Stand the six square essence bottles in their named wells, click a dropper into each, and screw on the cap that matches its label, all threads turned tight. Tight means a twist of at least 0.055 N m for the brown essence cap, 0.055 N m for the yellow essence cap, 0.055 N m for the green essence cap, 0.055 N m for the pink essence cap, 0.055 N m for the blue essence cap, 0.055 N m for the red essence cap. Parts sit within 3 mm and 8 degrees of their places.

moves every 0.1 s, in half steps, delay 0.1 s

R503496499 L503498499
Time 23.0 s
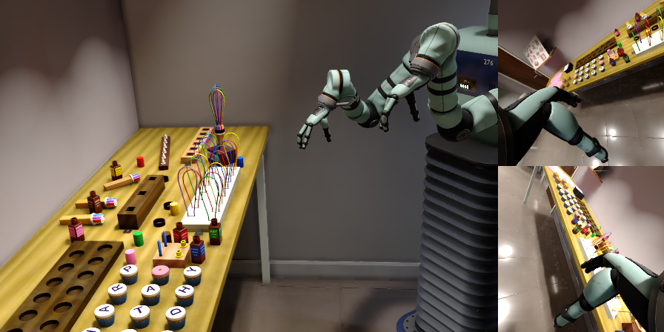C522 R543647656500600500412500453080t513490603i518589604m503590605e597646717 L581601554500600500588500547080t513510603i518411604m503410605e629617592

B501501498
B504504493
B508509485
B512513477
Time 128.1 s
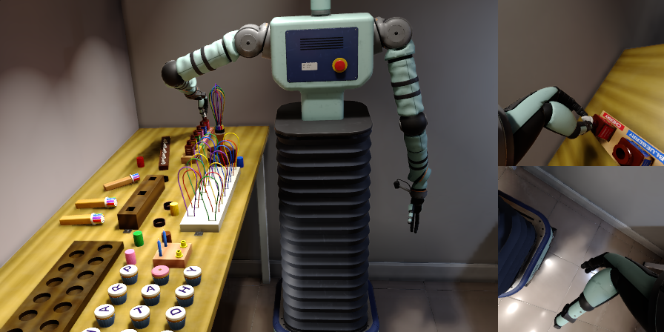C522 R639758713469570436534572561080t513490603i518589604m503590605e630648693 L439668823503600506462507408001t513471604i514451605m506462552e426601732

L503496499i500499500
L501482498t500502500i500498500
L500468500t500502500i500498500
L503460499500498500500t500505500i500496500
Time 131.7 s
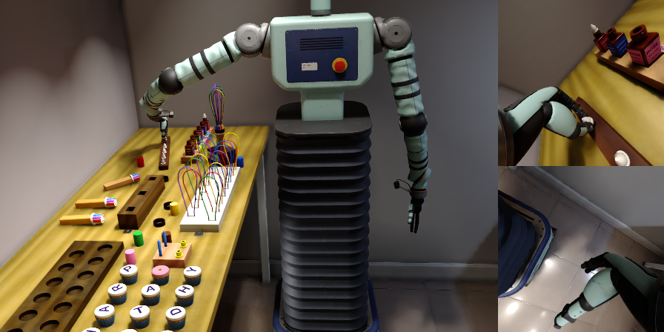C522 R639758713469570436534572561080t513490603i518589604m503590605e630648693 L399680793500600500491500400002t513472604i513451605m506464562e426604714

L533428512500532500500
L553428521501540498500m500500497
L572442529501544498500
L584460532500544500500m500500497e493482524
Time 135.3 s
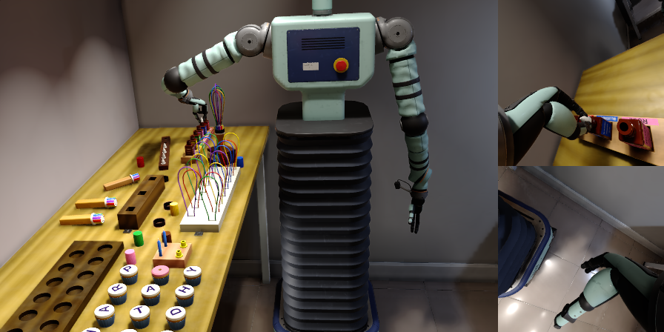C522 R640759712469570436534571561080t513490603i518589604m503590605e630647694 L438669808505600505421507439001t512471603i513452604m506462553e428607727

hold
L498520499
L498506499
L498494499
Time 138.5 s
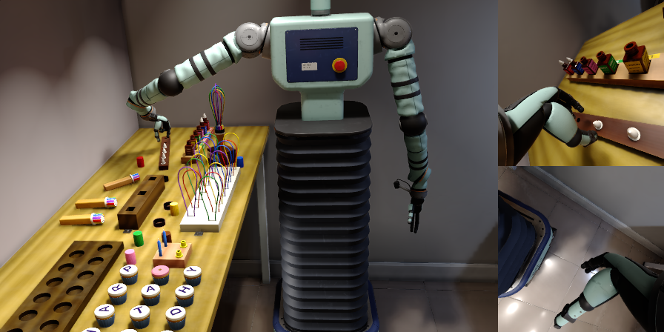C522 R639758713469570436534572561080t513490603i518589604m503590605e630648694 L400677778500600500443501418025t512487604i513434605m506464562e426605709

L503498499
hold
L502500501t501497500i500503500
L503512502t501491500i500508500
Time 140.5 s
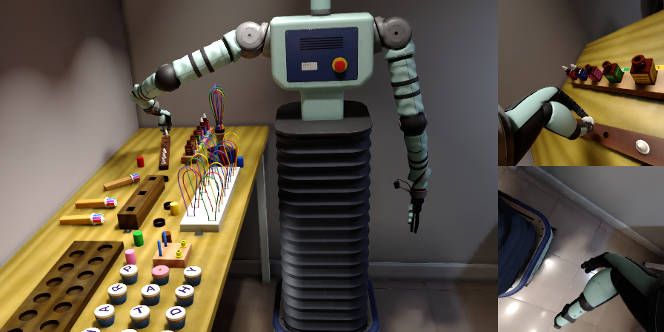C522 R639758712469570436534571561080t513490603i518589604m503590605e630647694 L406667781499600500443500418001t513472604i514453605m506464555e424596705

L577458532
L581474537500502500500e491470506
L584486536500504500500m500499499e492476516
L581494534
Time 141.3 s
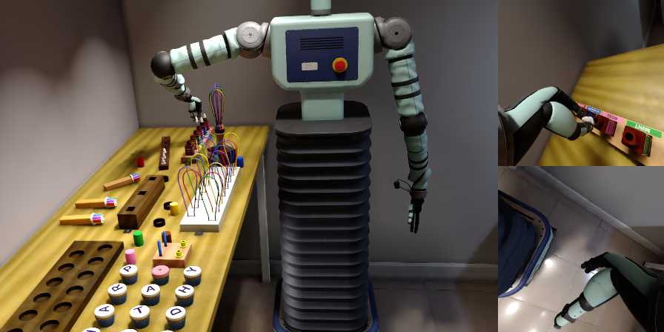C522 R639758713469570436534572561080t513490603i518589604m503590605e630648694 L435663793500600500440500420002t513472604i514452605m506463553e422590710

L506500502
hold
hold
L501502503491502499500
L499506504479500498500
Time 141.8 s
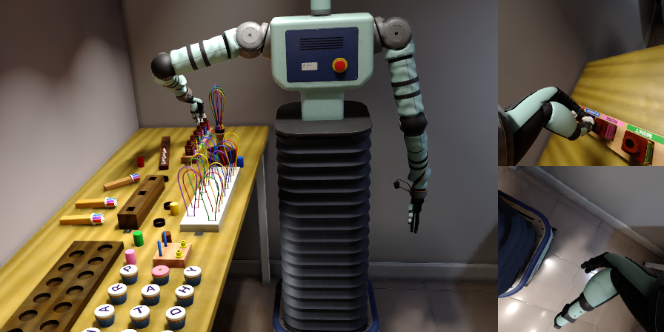C522 R639758712469570436534572561080t513490603i518589604m503590605e630648694 L436664793500600500440500420002t513472604i514452605m506463553e422590710

L500506507477500499500
L501502510480500501500
L502500508487500501500
L502500504
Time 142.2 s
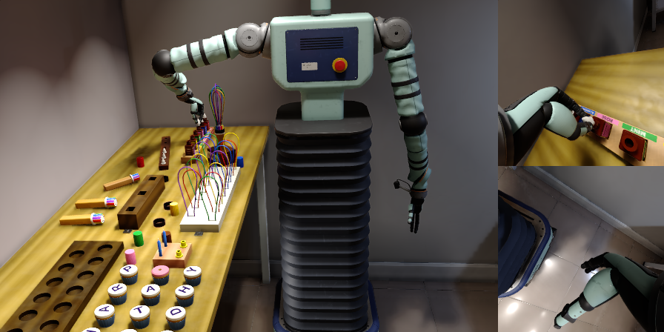C522 R639758713469570436534572561080t513490603i518589604m503590605e630648694 L435666795501599484439487422002t513472604i514452605m506463553e421589720

L502500501504500501500
L501498498512500501500
L503500492520500499500
L501502491527500499500
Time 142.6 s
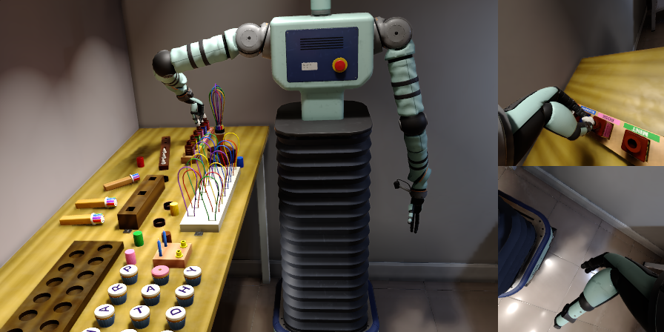C522 R639758713469570436534572561080t513490603i518589604m503590605e630648694 L436666795501599489439492421002t513472604i514452605m506463553e422591716

L500500493519500500500
hold
hold
hold
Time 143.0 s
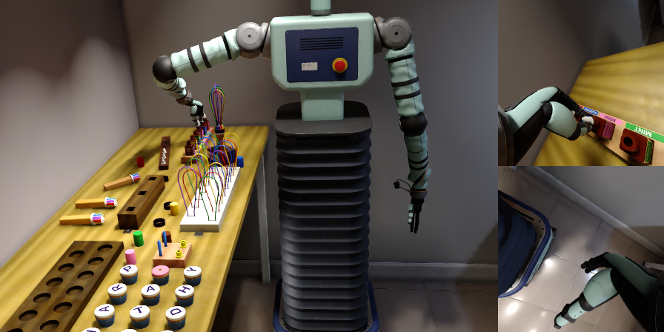C522 R639758712469570436534571561080t513490603i518589604m503590605e630648694 L435667794501600500439500421002t513472604i514452605m506463553e422593711

hold
L501502498506500499500
L501508496510500499500
L502516497507500500500
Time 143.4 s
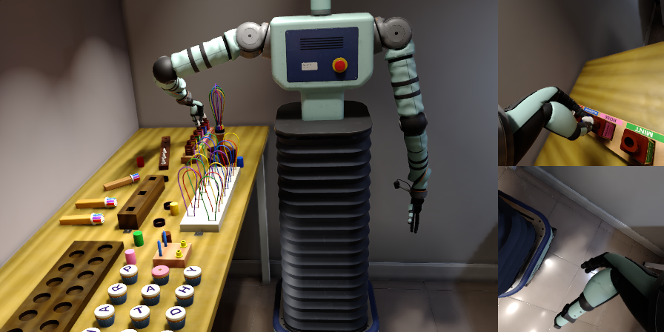C522 R639758713469570436534572561080t513490603i518589604m503590605e630648694 L435667794502600501439502421002t513472604i514452605m506463553e423594711

L504524498
L502532497500500500500
L501536498
L498536499
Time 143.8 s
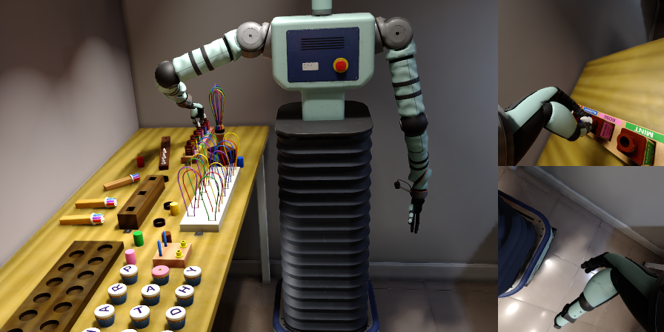C522 R640758712469570436534571561080t513490603i518589604m503590605e630647694 L436669794502600506439506421002t511472603i514453605m506463553e424598709

L498532499
L497520498
L497504498
L498492499
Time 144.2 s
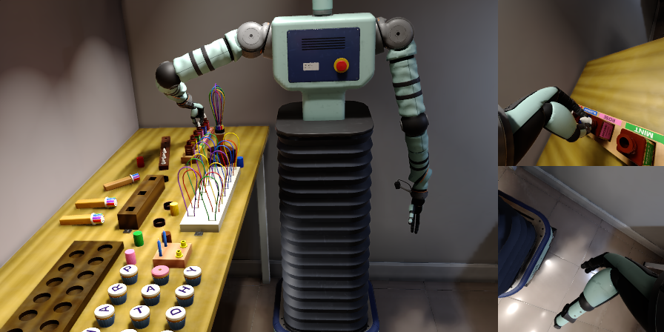C522 R640759712469570436534571561080t513490603i518589604m503590605e630648694 L436669794501600506439505421002t511472603i514453605m506463553e424598709

L500484500e494480498
L501484498
hold
hold
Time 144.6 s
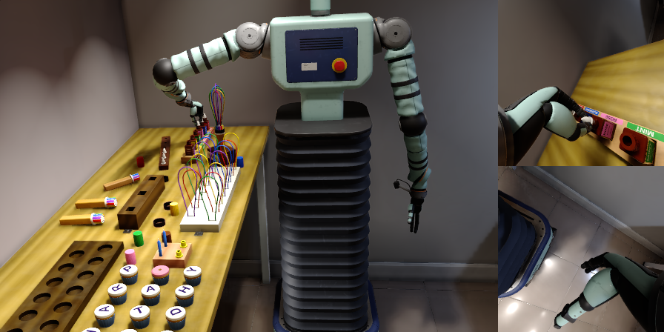C522 R639758713469570436534571561080t513490603i518589604m503590605e630648693 L435667794502600505439505421002t512472603i514452605m506463553e423595709

hold
hold
L502502501t501495499i501506498
L502508501t500501500i500501500
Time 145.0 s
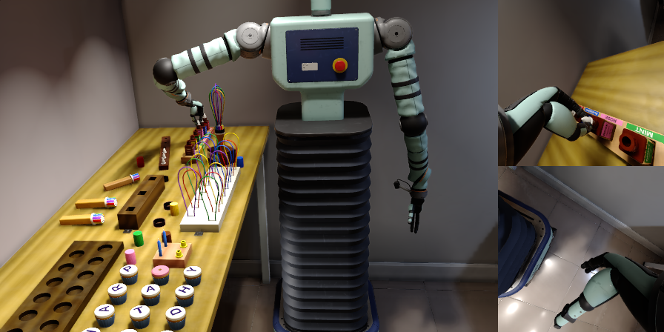C522 R639758713469570436534572561080t513490603i518589604m503590605e630648693 L435667793502600505439505421002t512472603i514452605m506463553e423595709

Li500499500
L502494501t500501500i500498500
L503480499t500501500i500498500
L503468499t500502500i499497500
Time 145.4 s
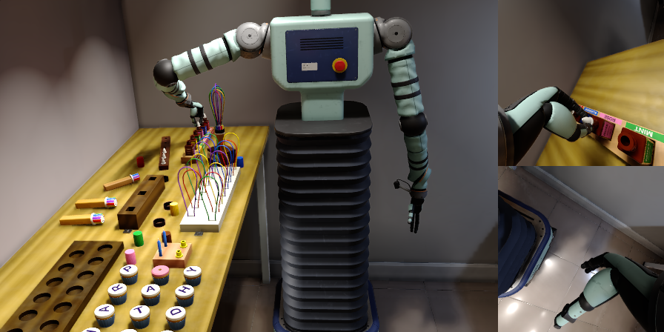C522 R639758713469570436534572561080t513490603i518589604m503590605e630648693 L435668794502600505439505421005t512474604i514451605m506463553e423596709

L502462501500494500500t500509500i499490500m500500502
L497460498500488500500t501514501i500485500m500501506
L482466481499486502500t501511501i500487500m500500504
L462472463499484502500m499500505
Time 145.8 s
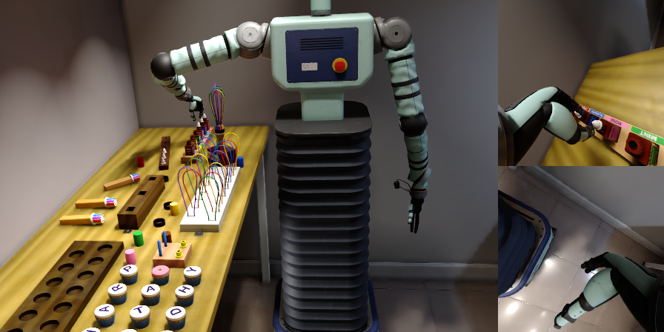C522 R639758713469570436534572561080t513490603i518589604m503590605e630648693 L434660793501600505444505417020t512484604i513439606m506463557e421587706

L443484445498478499500m499500504
L430494435498472499500
L426504430497470501500m500500502
L426514430496470502500e516496446
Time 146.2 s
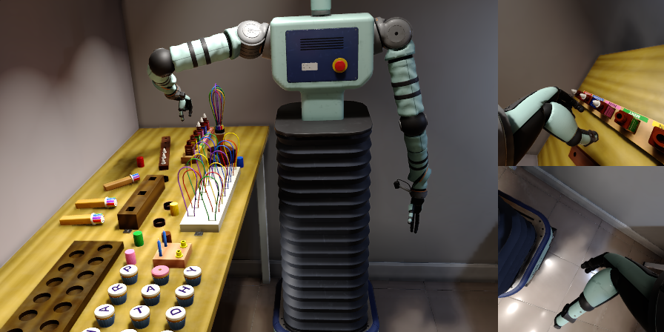C522 R639758712469570436534572561080t513490603i518589604m503590605e630648693 L423657782501600504457504410026t512488605i513434605m505463561e423585696

L429528436497470501500e516506458
L435542443497470501500
L450558455497470501500
L468564469497472501500
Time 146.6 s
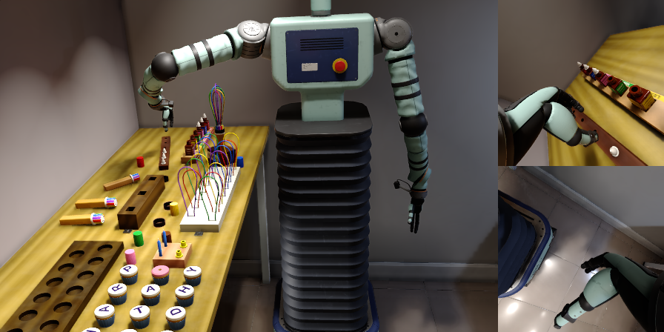C522 R639758712469570436534571561080t513490603i518589604m503590605e630648693 L405665766500600502482502402027t512488605i513434605m505463562e427589685

L484554485497478501500
L495538497496486502500
L500518500497492501500
L503502502
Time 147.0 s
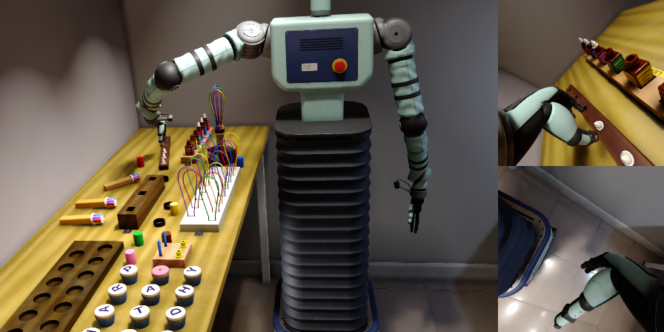C522 R639758712469570436534571561080t513490603i518589604m503590605e630648693 L402676763500600500496500400027t512488605i513434605m505463562e428594686

hold
hold
hold
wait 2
L502498504
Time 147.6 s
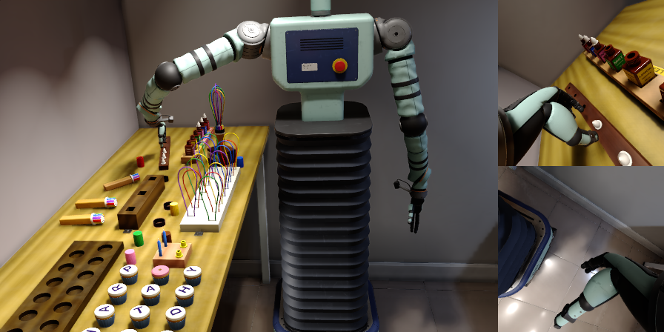C522 R639758712469570436534571561080t513490603i518589604m503590605e630648693 L402677763501600500498500400027t512488605i513434605m505463562e428594686

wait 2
L502496501
hold
L502504501t501494500i500506500
L502518504t501488500i500511500
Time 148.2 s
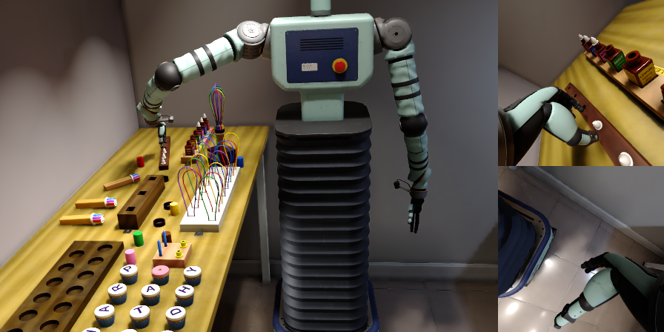C522 R639758712469570436534571561080t513490603i518589604m503590605e630648693 L402677763501600500498500400026t512488605i513434605m505463562e428595687

L502526504t500488500i500512500
L503526502t499488500i500512500
L503518502t500497499i500504499
L502510501t501493498i501508498m500500499
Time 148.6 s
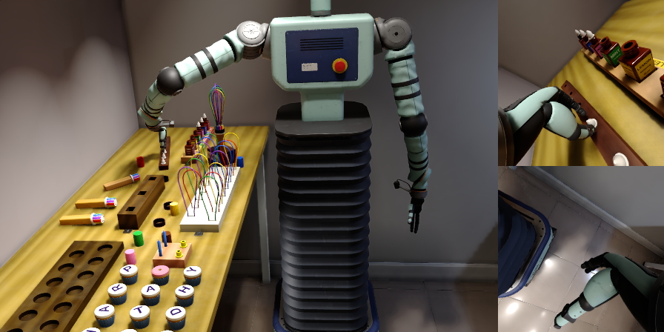C522 R639758712469570436534571561080t513490603i518589604m503590605e630648693 L402683764501600500498500400006t512474605i513448606m505463562e430600688

Lt500499499i500502499m500500501
Lt501494499i501505499m500500499
Lt500491498i501509498m500500497
L502494501t501489497i502511497m500500497
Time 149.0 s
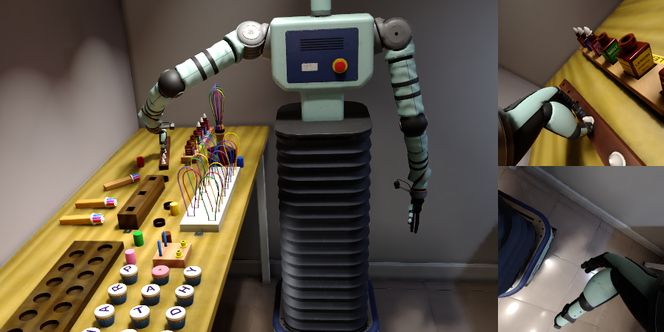C522 R639758712469570436534571561080t513490603i518589604m503590605e630648693 L402684764501600500498500400002t513472604i514451605m505463561e430601688

L502488501i502511496m500500497
L502478501t501489497i502511496m500500497
L504462501499506502500
L508448503499516502500m500500497
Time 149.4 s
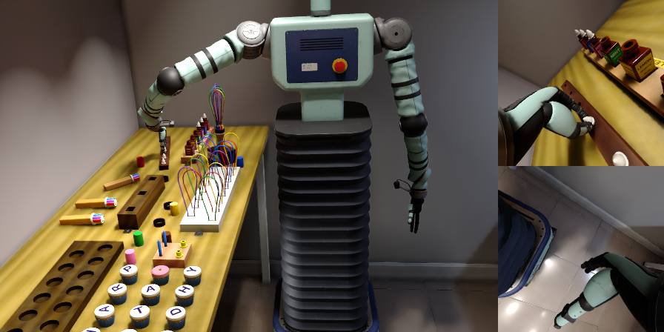C522 R639758712469570436534571561080t513490603i518589604m503590605e630648693 L402681764500600500497500400001t513472604i514452605m505463557e429598688

L516436508500528500500
L531428515500540500500e491464499
L548434522500546500500m500500498e489464505
L564448530501546498500
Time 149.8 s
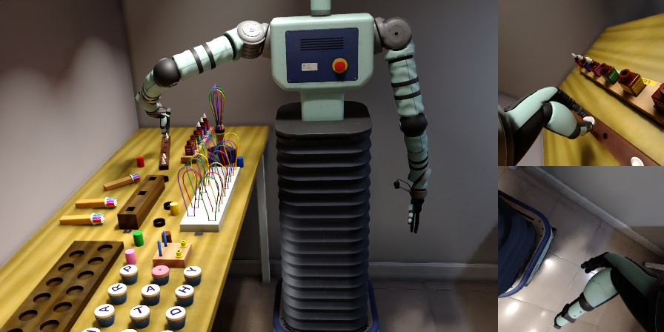C522 R639758712469570436534571561080t513490603i518589604m503590605e630648693 L408666766499600500469500405001t513471604i514452605m505463555e427589687

L574464537501546498500
L577478539500548500500
L577490536498548499500
L571498535498546499500
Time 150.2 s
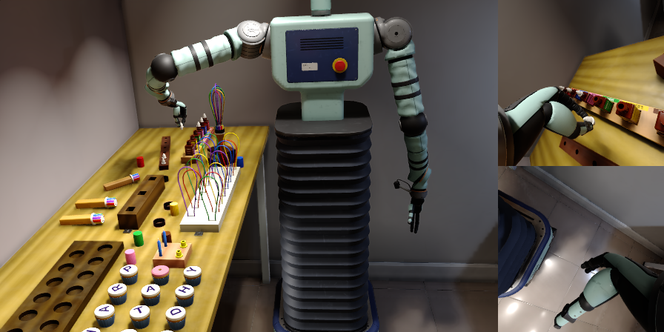C522 R639758712469570436534571561080t513490603i518589604m503590605e630648693 L425661774499600500437500422001t513471604i514452605m505463554e424588694

L558506529500538500500
L538510518501528498500
L521510509501518498500
L509504504
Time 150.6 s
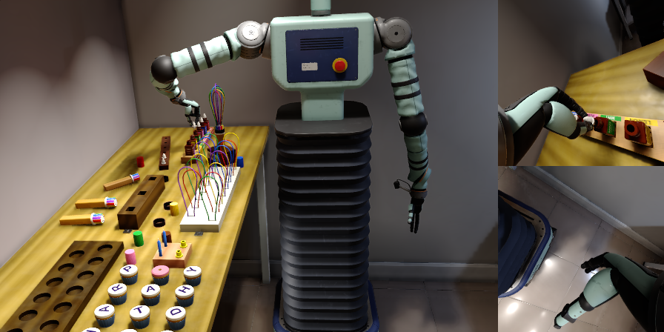C522 R639758713469570436534572561080t513490603i518589604m503590605e630648693 L433663778500600500421500439001t513471604i514452605m505463554e423592700

hold
hold
hold
Lt502489496m500499499
L502500501493500500500
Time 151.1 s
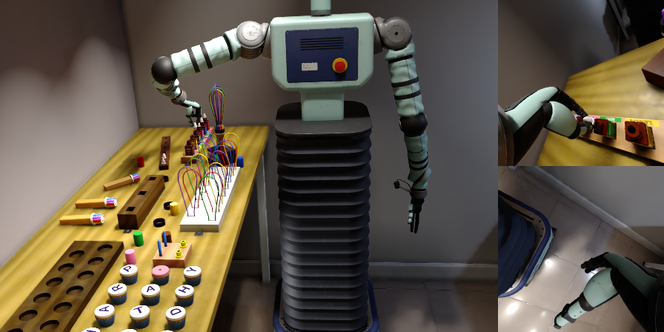C522 R639758712469570436534572561080t513490603i518589604m503590605e630648693 L434664778500600500421500439001t513471604i514452605m505463553e423592700

L502506504482500502500
L504508508475500505500e487472549
L503506509477500506500
L503502509484500506500
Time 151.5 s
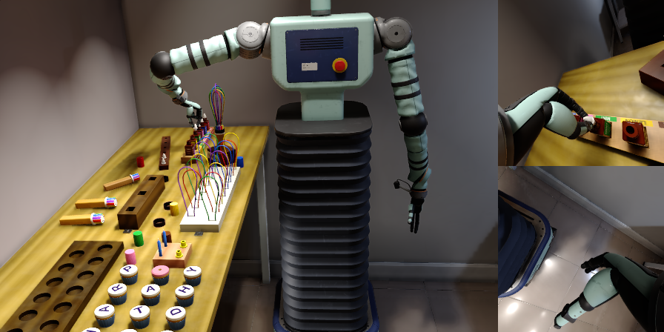C522 R639758712469570436534572561080t513490603i518589604m503590605e630648694 L434666779497599485421488440002t513471604i514452605m505462553e421588710

L503500507
L503500502500500500500
L502498501507500497500
L501500498515500496500
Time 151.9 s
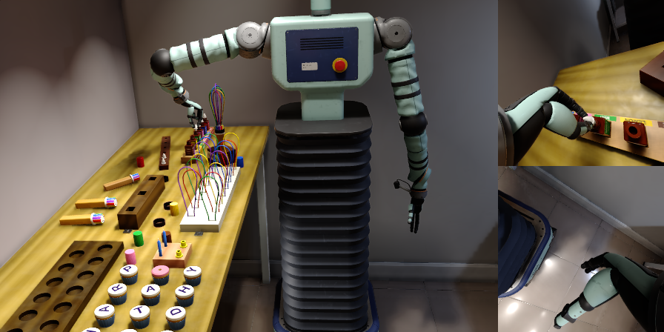C522 R639758713469570436534572561080t513490603i518589604m503590605e630648694 L434666780496598483421486440002t513471604i514452605m505462553e421588712

L500502493523500494500
L498500492522500493500
L499498494511500498500
hold
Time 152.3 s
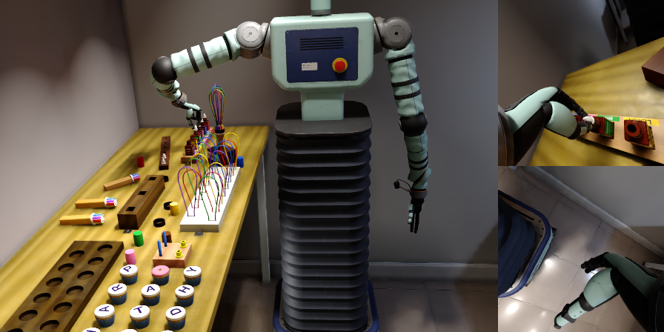C522 R639758712469570436534571561080t513490603i518589604m503590605e630648694 L434667779501600497421499439002t513471604i514452605m505462553e423593704

L503498502500500500500
hold
L503500499503500499500
L501504496508500498500
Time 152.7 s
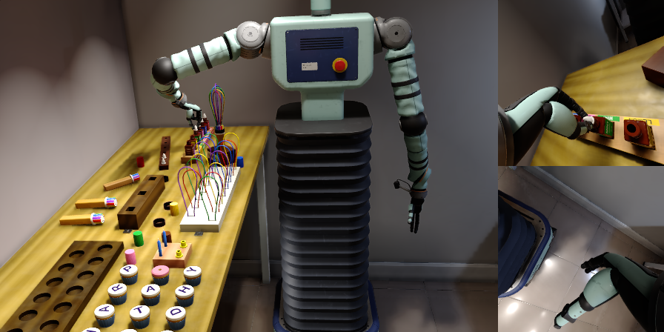C522 R639758713469570436534572561080t513490603i518589604m503590605e630648694 L434667779501600498421499439002t513471604i514452605m505462553e423594703

L501512496509500497500
L501522498
L502530501
L500536500
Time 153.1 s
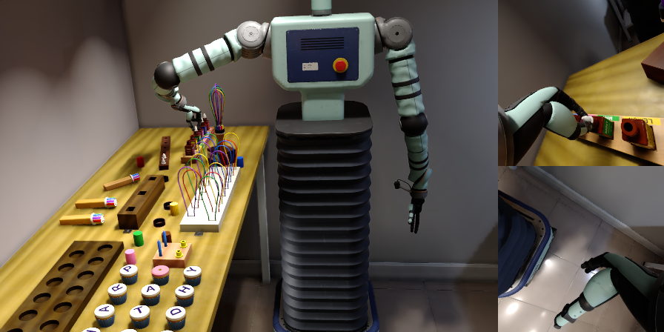C522 R640758712469570436534571561080t513490603i518589604m503590605e630648694 L434669779502600503421504439002t513472604i514453604m505462553e425597702

L500538500
hold
L497528498
L494504506498500499500
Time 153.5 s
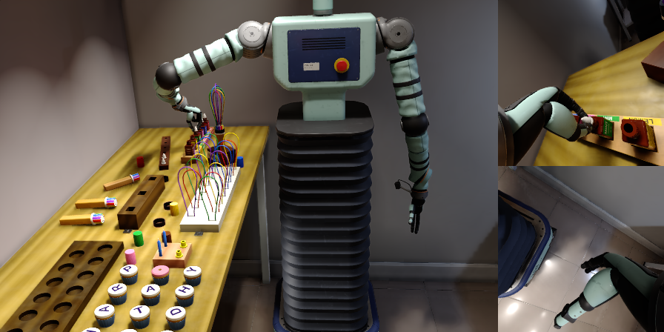C522 R640759712469570436534571561080t513490603i518589604m503590605e630648694 L434669779502600503421503439002t512473603i514454604m505462553e425597702

hold
hold
hold
hold
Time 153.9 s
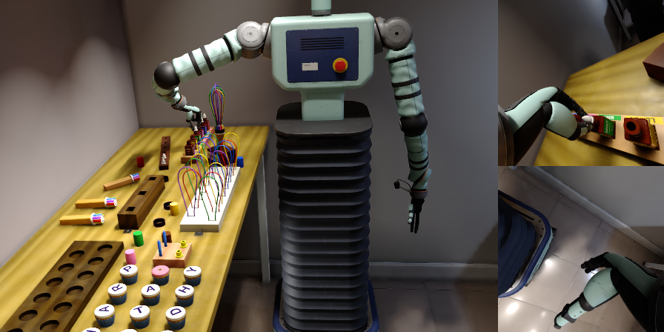C522 R639758712469570436534571561080t513490603i518589604m503590605e630648694 L434669780502600503421503439002t513472603i514453605m505462553e425597702

L499506502500500500500
L499504502
L499502502
hold
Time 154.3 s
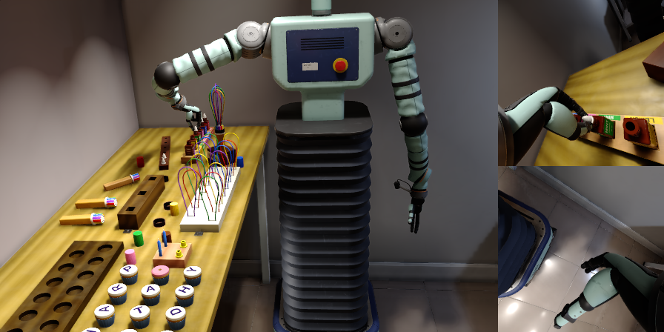C522 R639758712469570436534571561080t513490603i518589604m503590605e630648694 L434668780502600503421503439001t513471603i514452605m505462553e425597702

L500500500
L502498501
L502498501
L502496501
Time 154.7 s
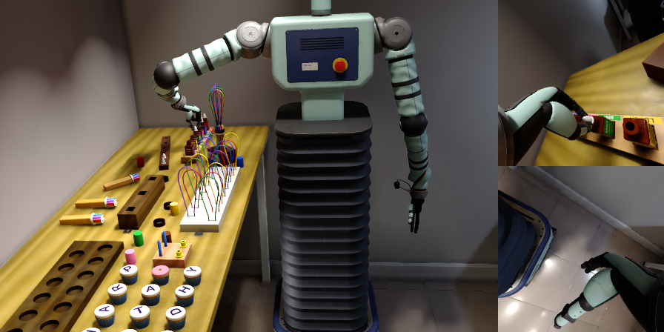C522 R639758712469570436534571561080t513490603i518589604m503590605e630648694 L434668779502600503421503439002t513471604i514452605m505462553e425596701

L502492501
L503490499
L503492499
hold
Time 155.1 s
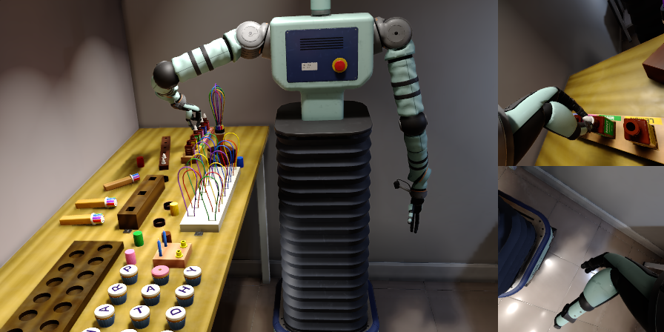C522 R639758712469570436534571561080t513490603i518589604m503590605e630648694 L434667779502600503421503439002t513471604i514452605m505462553e424596701

hold
hold
L502502501t501490497i501510496
L502506501t500496499i500505499
Lt500501500i500499500
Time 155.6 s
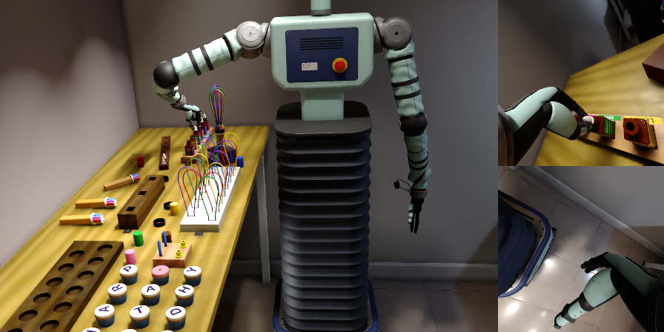C522 R639758712469570436534572561080t513490603i518589604m503590605e630648694 L433668779502600503421503439002t513472604i513452605m505462553e425596701

L502496501
L502484501t500502500i500499500
L502470501t500502500i500498500
L503462499500494500500t500504500i500496500
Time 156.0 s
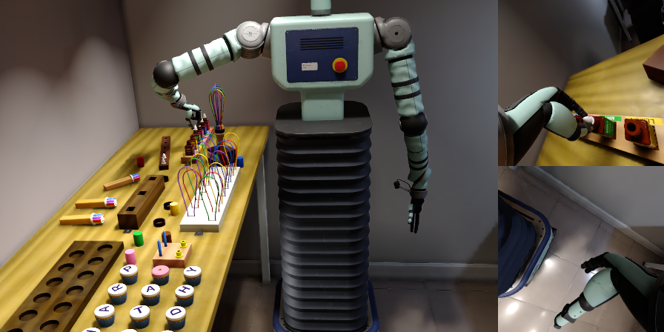C522 R639758713469570436534572561080t513490603i518589604m503590605e630648694 L433665779502600503421503439005t513474604i514450605m505462553e424594701

L499460497500486500500t500510500i500489500m500502503
L483464482500476500500t500513501i499486500m500501503
L466472461499466502500t500510501m500501507
L449484443497454501500t500505500
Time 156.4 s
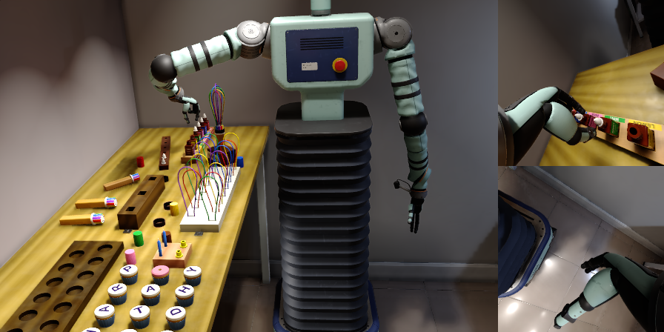C522 R639758713469570436534572561080t513490603i518589604m503590605e630648694 L429658775501600503433503426023t513485605i513436605m505463556e424587693

L437494432498444499500t500502500m500500505e532494416
L432504429499438502500i500499500m500500503e547524411
L432514429499438502500e556544419
L437528432499438502500e562562435
